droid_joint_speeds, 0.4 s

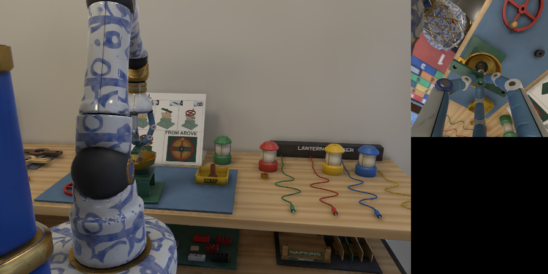R joints -24 19 7 101 -2 64 6, 421 226 188, -5 -3 -100, 90 43 -6, 16, tips 0 -15 146, 15 8 147, -14 8 147. Torso joints 434. Base. Camera -398 -445 503, 85 45 -28, 47 -88 0

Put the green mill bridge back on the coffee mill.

[0.01, 0.02, 0.00, 0.00, 0.00, -0.01, -0.01, 0.99, 0.000, 0.000, 0.000, 0.000, 0.000, 0.000, 0.000, 0.000, 0.000, 0.000, 0.000, 0.000, 0.000]
